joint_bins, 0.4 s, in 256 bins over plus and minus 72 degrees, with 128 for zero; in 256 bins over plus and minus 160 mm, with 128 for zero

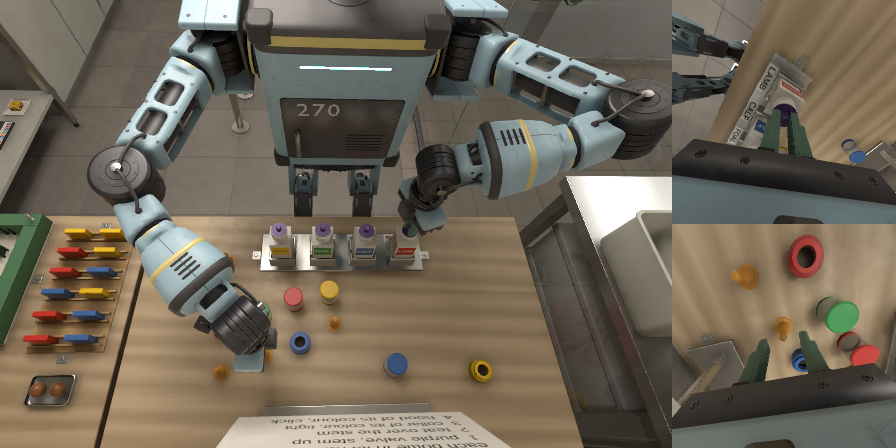R joints 91 26 -98 72 -93 78 -43, 544 -174 78, 0 -1 -100, -100 0 0, 42. L joints 116 41 -115 134 91 -72 19, 300 158 159, 0 1 -100, 94 34 0, 12. Torso joints 513. Base. Camera 678 -50 863, -48 5 -88, 2 100 4

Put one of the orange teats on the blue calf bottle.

127 127 128 127 127 127 128 97 129 128 129 128 130 127 127 51 128 128 128 128
